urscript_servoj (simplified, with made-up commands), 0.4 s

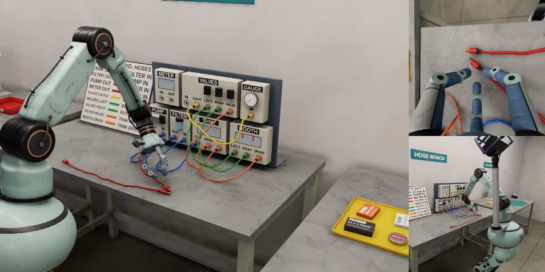R joints 3 34 108 135 -56 146, 388 -167 53, -26 -58 -78, 32 71 -63, 25, tips 0 -20 146, 18 10 147, -18 10 147. Torso joints 256. Base. Camera -787 -1091 748, 79 50 -35, 53 -85 1
servoj([0.0453, 0.5875, 1.8874, 2.3588, -0.9700, 2.5554])
rq_move(210)
set_thumb([0.000, -0.020, 0.146])
set_index([0.018, 0.010, 0.147])
set_middle([-0.018, 0.010, 0.147])
set_torso([0.256])
set_base([0.000, 0.000, 0.0000])

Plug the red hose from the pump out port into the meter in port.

servoj([0.0488, 0.5969, 1.8822, 2.3554, -0.9759, 2.5600])
set_middle([-0.019, 0.011, 0.147])
set_base([0.000, 0.000, -0.0001])
